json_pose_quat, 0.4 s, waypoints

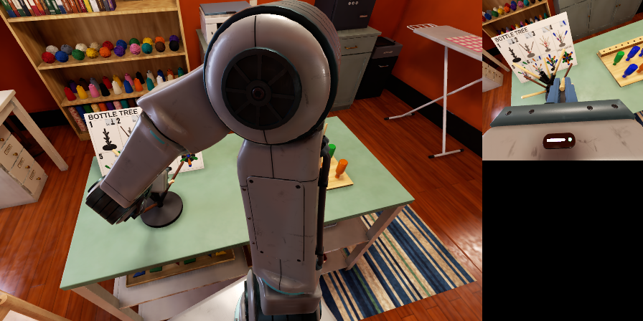R 461 116 327, 76 -33 -56, -46 -88 -10, 9. Base. Head -28 46. Camera -23 112 788, 62 -33 -71, -47 -88 -1
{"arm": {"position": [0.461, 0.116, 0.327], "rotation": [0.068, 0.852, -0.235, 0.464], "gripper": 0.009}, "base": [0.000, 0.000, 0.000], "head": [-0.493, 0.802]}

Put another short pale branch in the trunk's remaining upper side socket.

{"arm": {"position": [0.456, 0.184, 0.321], "rotation": [0.075, 0.835, -0.249, 0.484], "gripper": 0.000}}
